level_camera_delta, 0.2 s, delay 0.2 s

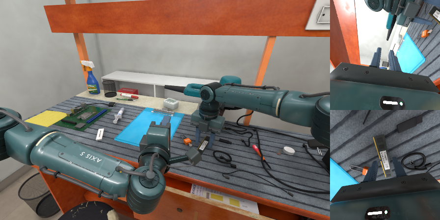R 154 400 473, 0 100 0, 83 0 -55, 42. L 5 253 378, 19 -1 98, 0 100 1, 22. Base. Head 0 29. Camera 1361, 0 48 88, 100 0 0

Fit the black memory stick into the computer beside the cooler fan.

R499503500500501500500
